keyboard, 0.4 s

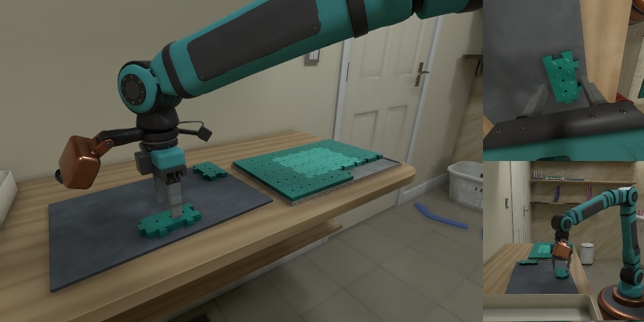R -151 261 452, 0 100 0, 58 0 -81, 65. Camera 316, -1 36 93, 100 2 0

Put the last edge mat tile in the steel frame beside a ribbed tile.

> f19
